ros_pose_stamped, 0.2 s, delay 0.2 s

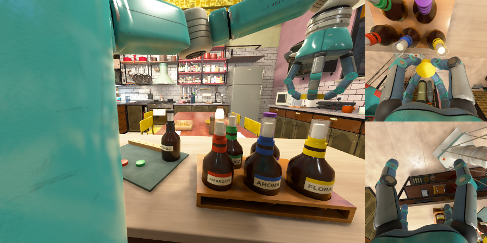R 306 -297 304, 0 0 -100, 0 100 0, 126, tips 0 -73 123, 72 0 123, 0 72 123, -72 0 123. L 527 171 298, 0 0 -100, 98 21 0, 30, tips 0 21 121, 22 0 122, 0 -22 122, -22 0 121. Base. Head 59 12. Camera 125 80 294, 51 84 -20, 86 -52 0
right_pose: {position: {x: 0.3061, y: -0.2974, z: 0.3037}, orientation: {x: 0.001, y: 1.000, z: 0.001, w: 0.000}}
right_gripper: {position: 0.1261}
right_thumb: {thumb_x: 0.0000, thumb_y: -0.0726, thumb_z: 0.1232}
right_index: {index_x: 0.0724, index_y: 0.0000, index_z: 0.1233}
right_middle: {middle_x: 0.0000, middle_y: 0.0724, middle_z: 0.1233}
right_ring: {ring_x: -0.0724, ring_y: 0.0000, ring_z: 0.1233}
left_pose: {position: {x: 0.5267, y: 0.1710, z: 0.2978}, orientation: {x: -0.629, y: -0.777, z: 0.002, w: 0.001}}
left_gripper: {position: 0.0301}
left_thumb: {thumb_x: 0.0000, thumb_y: 0.0213, thumb_z: 0.1211}
left_index: {index_x: 0.0217, index_y: 0.0000, index_z: 0.1217}
left_middle: {middle_x: 0.0000, middle_y: -0.0221, middle_z: 0.1218}
left_ring: {ring_x: -0.0218, ring_y: 0.0000, ring_z: 0.1213}
base: {forward: 0.0000, left: 0.0000, turn_left: 0.000}
head: {pan: 1.028, tilt: 0.202}

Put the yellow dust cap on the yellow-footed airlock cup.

right_pose: {position: {x: 0.3061, y: -0.2973, z: 0.3039}, orientation: {x: 0.001, y: 1.000, z: 0.001, w: 0.000}}
right_thumb: {thumb_x: 0.0000, thumb_y: -0.0725, thumb_z: 0.1232}
right_index: {index_x: 0.0723, index_y: 0.0000, index_z: 0.1233}
right_middle: {middle_x: 0.0000, middle_y: 0.0723, middle_z: 0.1233}
right_ring: {ring_x: -0.0723, ring_y: 0.0000, ring_z: 0.1233}
left_pose: {position: {x: 0.5584, y: 0.1364, z: 0.2655}, orientation: {x: -0.629, y: -0.777, z: -0.001, w: -0.003}}
left_gripper: {position: 0.0152}
left_thumb: {thumb_x: 0.0000, thumb_y: -0.0066, thumb_z: 0.1021}
left_index: {index_x: -0.0188, index_y: 0.0000, index_z: 0.0882}
left_middle: {middle_x: 0.0000, middle_y: 0.0185, middle_z: 0.0882}
left_ring: {ring_x: 0.0182, ring_y: 0.0000, ring_z: 0.0902}
base: {forward: -0.0001, left: 0.0000, turn_left: 0.000}
